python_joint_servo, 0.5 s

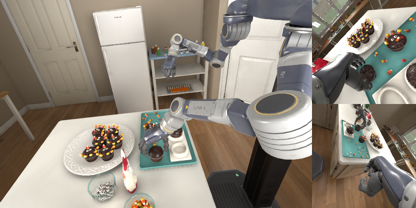R joints 88 47 -64 100 79 -96 -54, 389 -348 148, 0 0 -100, 58 81 0, 9, tips 17 30 106, 18 64 107, 6 44 74, -10 40 66, -21 39 60. L joints 44 78 -115 97 36 -47 70, 521 144 55, 0 0 -100, -98 18 0, 66, tips 15 -6 125, 21 -87 126, 4 -87 125, -13 -87 122, -28 -79 109. Torso joints 720. Base. Camera 495 651 575, 1 -86 -52, -99 5 -10
right.servo_j([1.538, 0.814, -1.120, 1.749, 1.383, -1.672, -0.941])
right.gripper.move(0.009)
right.move_thumb(0.017, 0.030, 0.106)
right.move_index(0.018, 0.064, 0.107)
right.move_middle(0.006, 0.044, 0.074)
right.move_ring(-0.010, 0.040, 0.066)
right.move_little(-0.021, 0.039, 0.060)
left.servo_j([0.765, 1.369, -2.009, 1.688, 0.636, -0.819, 1.221])
left.gripper.move(0.066)
left.move_thumb(0.015, -0.006, 0.125)
left.move_index(0.021, -0.087, 0.126)
left.move_middle(0.004, -0.087, 0.125)
left.move_ring(-0.013, -0.087, 0.122)
left.move_little(-0.028, -0.079, 0.109)
torso.move(0.720)
base.move(0.000, 0.000, 0.000)

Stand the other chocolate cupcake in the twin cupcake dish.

right.servo_j([1.536, 0.816, -1.118, 1.750, 1.384, -1.673, -0.939])
right.move_index(0.017, 0.064, 0.108)
right.move_middle(0.006, 0.044, 0.075)
right.move_ring(-0.010, 0.041, 0.066)
left.servo_j([0.760, 1.337, -2.040, 1.654, 0.591, -0.789, 1.243])
left.gripper.move(0.032)
left.move_thumb(0.015, -0.017, 0.125)
left.move_index(0.021, -0.075, 0.126)
left.move_middle(0.004, -0.074, 0.125)
left.move_ring(-0.013, -0.075, 0.122)
left.move_little(-0.028, -0.077, 0.109)
torso.move(0.719)
